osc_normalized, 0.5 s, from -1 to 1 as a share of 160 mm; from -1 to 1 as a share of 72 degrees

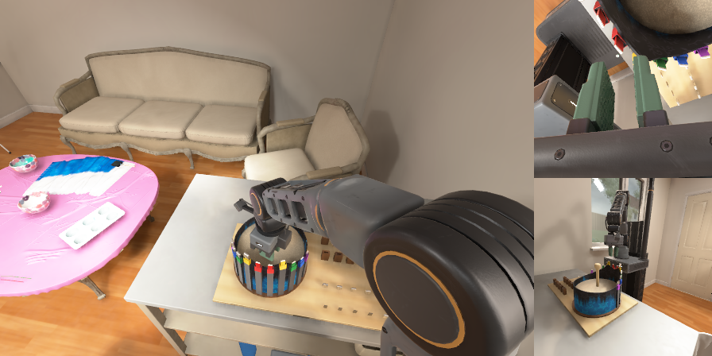R 366 229 1027, 1 1 -100, 93 -37 0, 20. Base. Camera 23 180 1574, 74 12 -66, 16 -99 0

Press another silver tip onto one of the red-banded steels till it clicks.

[-0.026, -0.703, -0.199, -0.004, -0.001, 0.086, 0.57, 0.000, 0.000, 0.000]
